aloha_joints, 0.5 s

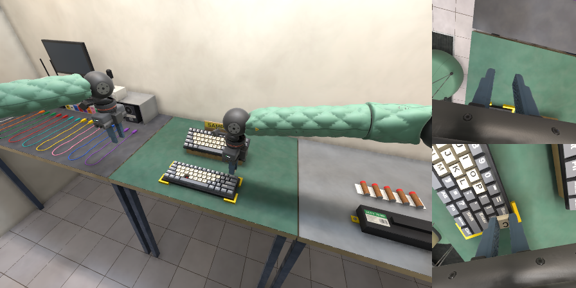R joints 92 26 -100 110 -93 81 11, 674 38 70, 1 0 -100, 96 -30 1, 16. L joints 108 74 -110 110 93 -86 -64, 691 500 153, 0 0 -100, 99 -16 0, 28. Torso joints 607. Camera 149 19 580, 79 13 -60, 16 -99 0
[1.882, 1.285, -1.912, 1.915, 1.628, -1.497, -1.119, 0.25, 1.601, 0.461, -1.744, 1.919, -1.615, 1.409, 0.190, 0.15, 0.607]

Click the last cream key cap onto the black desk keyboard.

[1.882, 1.285, -1.912, 1.915, 1.628, -1.498, -1.119, 0.25, 1.599, 0.385, -1.730, 1.887, -1.603, 1.417, -0.149, 0.00, 0.606]
